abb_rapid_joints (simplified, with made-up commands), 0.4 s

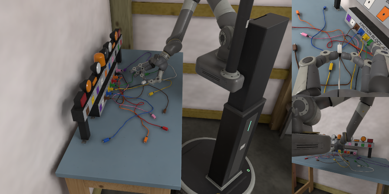R joints 23 53 44 138 -63 -23 66, 367 336 958, -1 80 -61, 97 15 18, 6, tips 0 -17 158, 30 97 176, 0 12 160, -30 95 177. Torso joints 860. Base. Camera -620 1118 1778, 63 -50 -60, -62 -78 0
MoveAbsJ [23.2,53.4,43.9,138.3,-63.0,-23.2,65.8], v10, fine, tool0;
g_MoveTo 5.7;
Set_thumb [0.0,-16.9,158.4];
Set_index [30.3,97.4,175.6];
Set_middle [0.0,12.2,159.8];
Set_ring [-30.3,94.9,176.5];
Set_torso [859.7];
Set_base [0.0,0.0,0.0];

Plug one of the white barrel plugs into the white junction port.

MoveAbsJ [6.5,52.7,36.8,137.7,-27.9,-38.6,55.6], v200, fine, tool0;
g_MoveTo 0.0;
Set_thumb [0.0,-7.0,153.0];
Set_index [30.3,97.9,175.5];
Set_middle [0.0,-2.5,151.2];
Set_ring [-30.3,94.8,176.6];
Set_base [0.3,0.0,0.0];
